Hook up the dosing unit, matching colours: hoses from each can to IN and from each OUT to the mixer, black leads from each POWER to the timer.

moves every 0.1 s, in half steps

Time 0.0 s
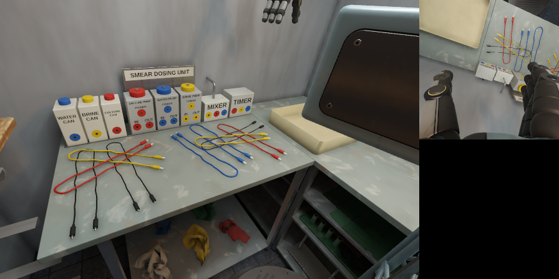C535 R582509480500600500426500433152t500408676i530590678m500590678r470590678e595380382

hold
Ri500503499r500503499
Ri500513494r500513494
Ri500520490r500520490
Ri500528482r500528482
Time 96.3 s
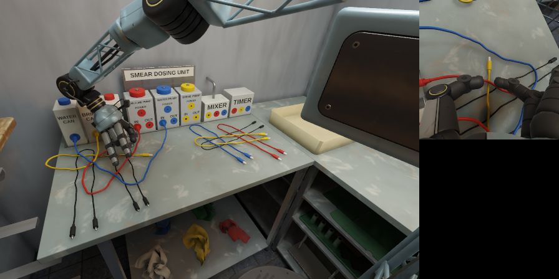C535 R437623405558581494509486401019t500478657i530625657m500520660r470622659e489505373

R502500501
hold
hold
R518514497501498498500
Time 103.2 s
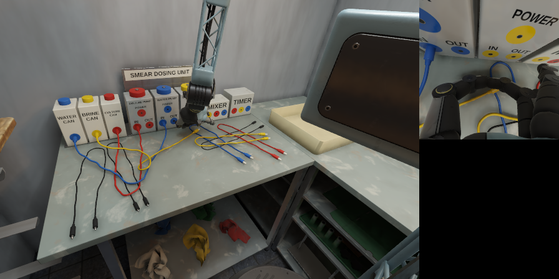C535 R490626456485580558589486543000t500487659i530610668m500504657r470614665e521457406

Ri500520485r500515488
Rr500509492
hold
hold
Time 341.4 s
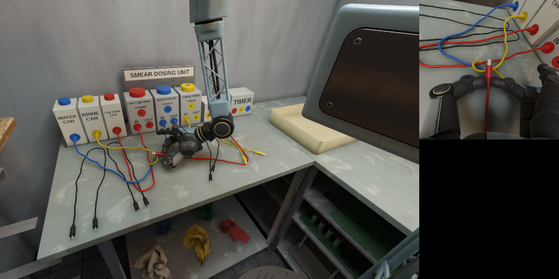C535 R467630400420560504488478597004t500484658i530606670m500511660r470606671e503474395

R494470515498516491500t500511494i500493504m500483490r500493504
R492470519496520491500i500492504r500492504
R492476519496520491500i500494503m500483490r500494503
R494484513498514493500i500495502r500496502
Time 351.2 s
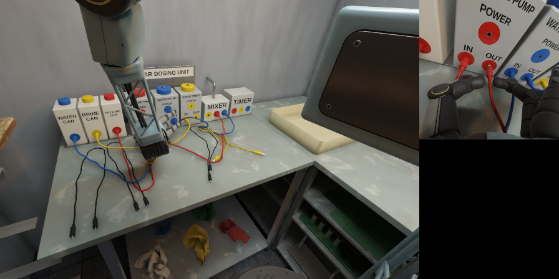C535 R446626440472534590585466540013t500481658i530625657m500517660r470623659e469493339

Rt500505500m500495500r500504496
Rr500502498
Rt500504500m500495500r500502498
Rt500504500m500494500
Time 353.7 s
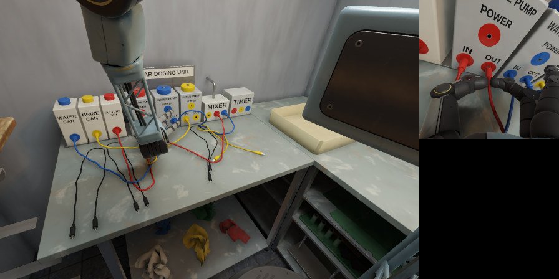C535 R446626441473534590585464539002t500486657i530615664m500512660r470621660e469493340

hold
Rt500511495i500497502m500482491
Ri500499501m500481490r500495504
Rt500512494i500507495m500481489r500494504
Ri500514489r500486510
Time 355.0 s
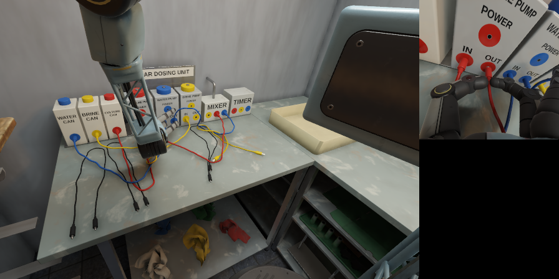C535 R446626441474534590584462538002t500486657i530626655m500511660r470611668e469493340

hold
R495498511t500501500i500499501m500494497r500507495
R499498504t500496501m500505500r500517486
R499500504t500491500m500510499r500518484
R499500504t500490500i500499501m500511499r500514487
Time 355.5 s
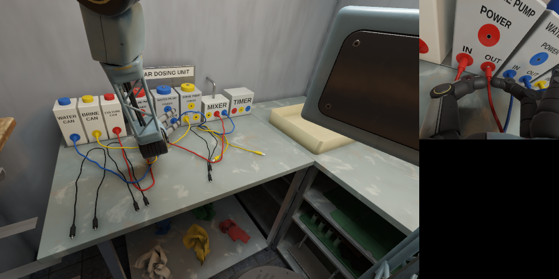C535 R446625441473534590585464539008t500484658i530625656m500514660r470623658e469493340

R500496494t500491500m500506500r500510491
R499494481t500493500m500501500e492494477
R496492470501498498500t500494501r500503497e491492474
R495490461r500501500e491488474
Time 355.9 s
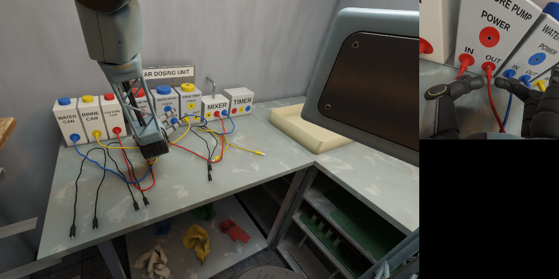C535 R447624439472534590584464540019t500478656i530625657m500520660r470631651e468491337

R492486462t500496502r500499502e491484474
R491486466t500497502r500495506
R492488477t500498502r500494506
R496494486t500500501r500495505
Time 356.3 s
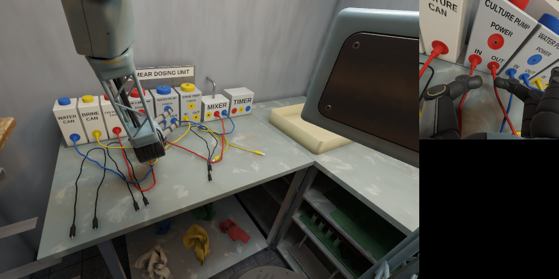C535 R445621431471534590584463540022t500475658i530625657m500520660r470628654e466488333

Rt500503500
Rt500504499
hold
Rr500502498
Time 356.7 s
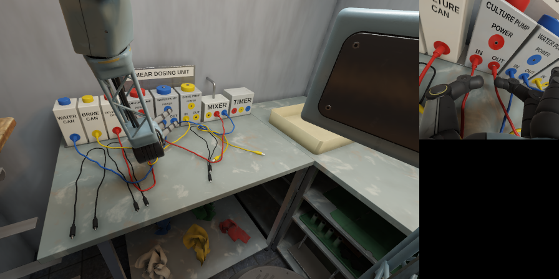C535 R445621430472534590584463540019t500478658i530625657m500520660r470623658e466487332

hold
Rt500501500
hold
hold
R500498500
hold
hold
R500500500
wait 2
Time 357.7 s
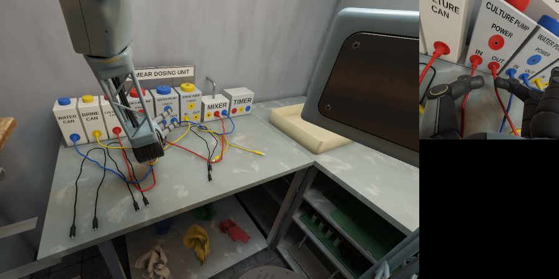C535 R444621430472534590584463540018t500478658i530625657m500520660r470623659e466487332

R504498516501500496500
R509496532504502493500
R512498539505504491500
R510504536503502490500
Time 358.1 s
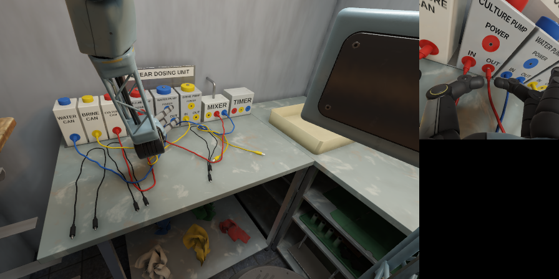C535 R446621437475533591582458538018t500478658i530625657m500520660r470623659e467488335

R506512529
R503520520
R501522511
R500520506
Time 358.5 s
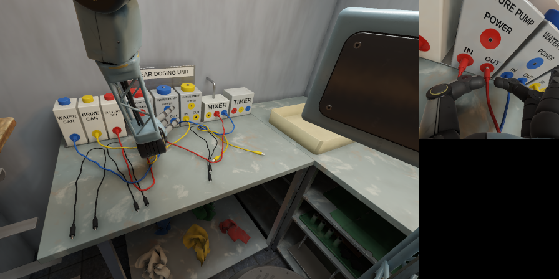C535 R447624440475533591582457538017t500479658i530625657m500520660r470623659e468492337

R501518504502502499500
R501514502
hold
hold
Rt500498501
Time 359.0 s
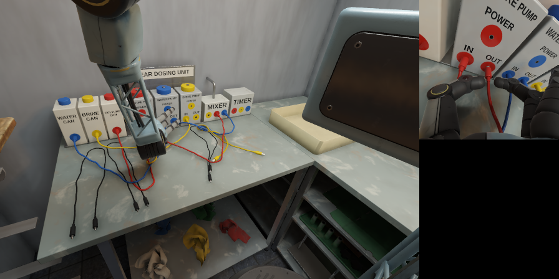C535 R446625440475533591582458538016t500480657i530625657m500520660r470623659e469493338

hold
Rt500497501r500503497
Rr500504496
R501508502501502498500t500497502
R501508502496502501500t500497502r500503497
R500506500491504504500e500490506
R500506500488504505500r500503497
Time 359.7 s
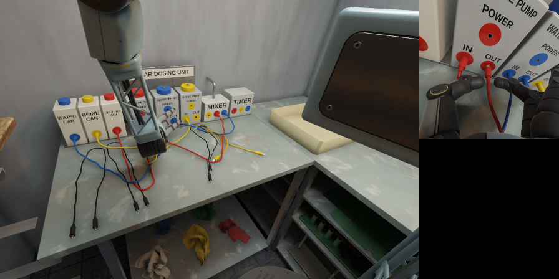C535 R447626440475537590584462539017t500479658i530625657m500520660r470624658e469491339

R498504501488504505500t500497501
R499504502491504504500r500504496
R499504502495502503500
R498502501498502501500
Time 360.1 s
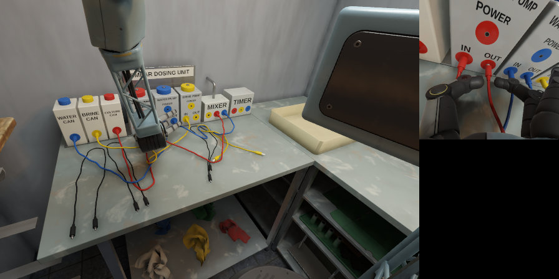C535 R447626440475542587586467540018t500478658i530625657m500520660r470625657e469487342

Rr500503496
Rr500503496
Rr500504495
Rt500499501r500502496
Rr500503495
Rt500501500m500499500r500502497
Rt500505500m500496501r500501499
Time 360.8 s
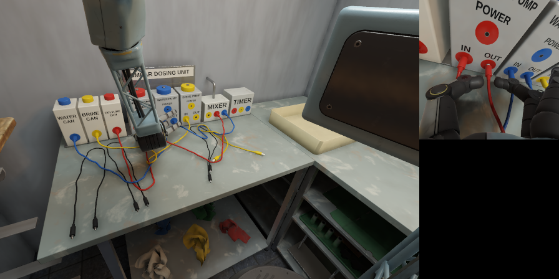C535 R447626440476543587586468540018t500478658i530625657m500519660r470624658e469487343

Rt500505500
Rt500505500m500495501r500501499
Rt500504500m500495500
Rt500504500m500494500
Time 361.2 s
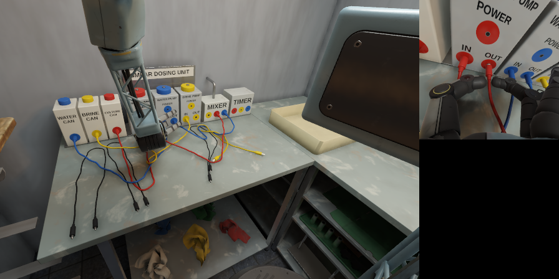C535 R447626440476543587586467540007t500483658i530625657m500514661r470623658e469487342

Rt500504500m500494500
Rt500504500m500494500
Rt500505499m500494499
Rt500502499m500499499
R496502505t500504497i500498502m500493496r500500499
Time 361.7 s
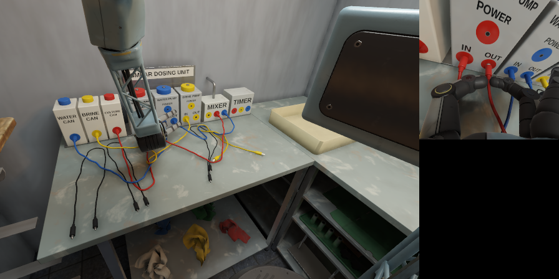C535 R447626440476543587586467540002t500485659i530625657m500511661r470623658e469487342

R495500511i500496504r500499501
R493498517i500495504
R489496524i500497502r500499501
R487496530i500499501m500492497r500498502
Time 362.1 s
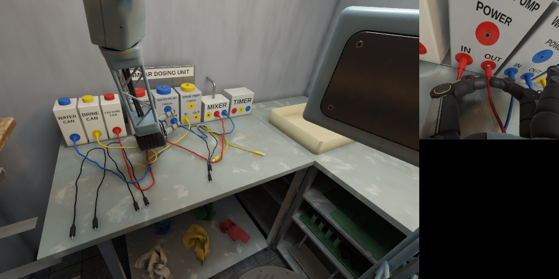C535 R446626441476543587586467540002t500485657i530620661m500511660r470623658e470487343

R485494529t500505498i500497502m500491496r500497503
R483494528i500496503
R484498527t500506499i500497502m500489496r500496503
R486502527i500498502m500488496
